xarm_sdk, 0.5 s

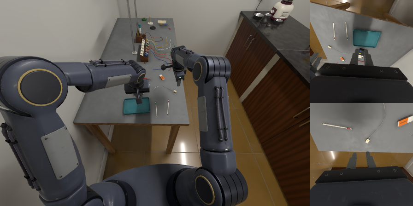R 651 -250 145, 5 -13 -99, 100 0 5, 28. L 513 7 225, 31 -2 -95, 4 100 0, 16. Camera 47 -11 767, 59 -8 -80, -14 -99 0
right.set_servo_cartesian([651.3, -250.3, 144.5, 176.8, 7.5, 89.4])
right.set_gripper_position(220)
left.set_servo_cartesian([512.5, 6.9, 224.7, -179.8, 18.0, 177.7])
left.set_gripper_position(123)

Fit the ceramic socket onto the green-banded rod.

right.set_servo_cartesian([685.6, -248.7, 93.6, 174.4, 7.9, 67.0])
left.set_servo_cartesian([512.4, 6.6, 224.4, -179.8, 18.0, 177.7])
